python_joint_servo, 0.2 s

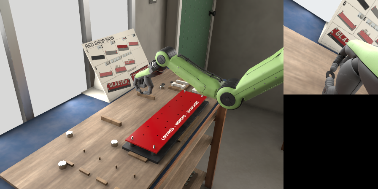R joints 37 5 76 -76 7, 676 -205 78, 1 0 -100, 99 -14 1, 6, tips 18 31 107, 18 61 108, 7 44 66, -10 42 58. Torso joints 739. Base. Camera 138 633 579, 48 -75 -45, -84 -55 1
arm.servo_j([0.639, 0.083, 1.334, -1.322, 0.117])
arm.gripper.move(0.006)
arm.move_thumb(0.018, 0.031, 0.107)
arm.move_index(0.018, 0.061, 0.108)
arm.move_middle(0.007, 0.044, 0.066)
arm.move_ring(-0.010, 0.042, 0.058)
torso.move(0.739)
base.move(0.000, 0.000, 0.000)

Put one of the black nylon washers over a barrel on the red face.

arm.servo_j([0.529, 0.153, 1.531, -1.428, 0.224])
arm.gripper.move(0.000)
arm.move_thumb(0.018, 0.036, 0.104)
arm.move_index(0.019, 0.054, 0.105)
arm.move_middle(0.007, 0.044, 0.064)
arm.move_ring(-0.010, 0.042, 0.057)
